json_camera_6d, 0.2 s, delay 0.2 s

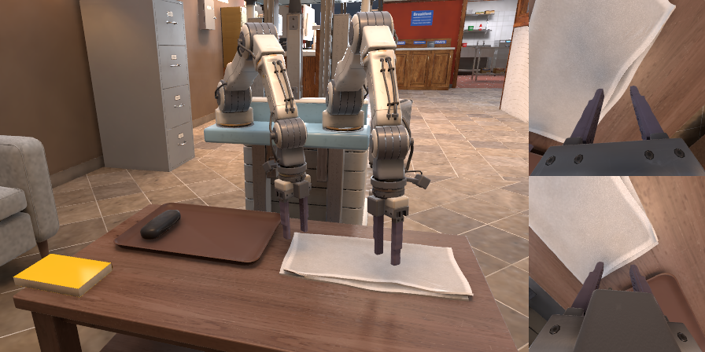R 77 134 948, 8 94 32, -81 25 -53, 44. L 264 168 828, 7 96 27, 37 23 -90, 44. Camera 500, -2 -95 -31
{"right": {"position": [0.077, 0.134, 0.948], "rotation": [0.579, 0.215, -0.786, -0.811, 0.247, -0.530], "gripper": 0.044}, "left": {"position": [0.264, 0.168, 0.828], "rotation": [0.928, -0.160, 0.336, 0.366, 0.227, -0.902], "gripper": 0.044}}

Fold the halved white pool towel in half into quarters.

{"right": {"position": [0.083, 0.125, 0.978], "rotation": [0.289, 0.270, -0.919, -0.950, 0.195, -0.242], "gripper": 0.044}, "left": {"position": [0.190, 0.164, 0.849], "rotation": [0.759, -0.242, 0.604, 0.643, 0.141, -0.753], "gripper": 0.044}}
